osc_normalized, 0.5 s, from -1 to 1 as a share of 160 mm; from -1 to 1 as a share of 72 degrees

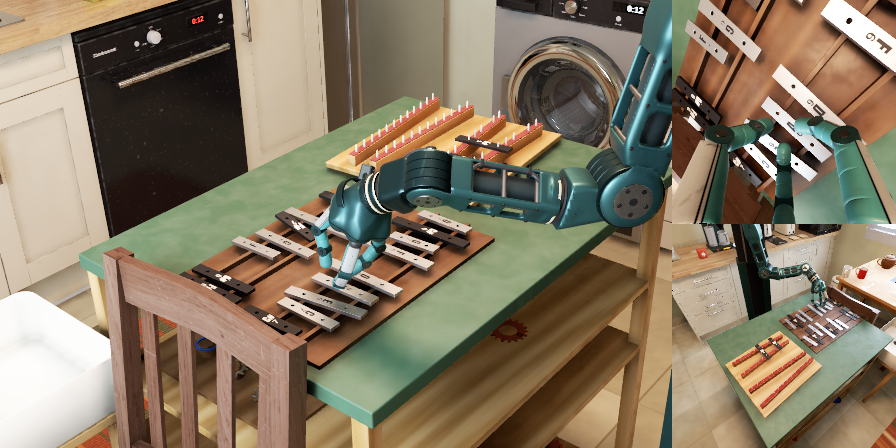R 342 382 57, 32 19 -93, -80 -47 -38, 30, tips 0 -24 153, 20 12 153, -20 12 153. Base. Camera -758 879 802, 80 -36 -48, -43 -90 -5

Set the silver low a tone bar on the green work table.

[0.002, -0.008, -0.110, 0.005, 0.001, 0.001, 0.59, 0.000, 0.000, 0.000, 0.000, 0.000, 0.000, 0.000, 0.000, 0.000, 0.000, 0.000, 0.000]
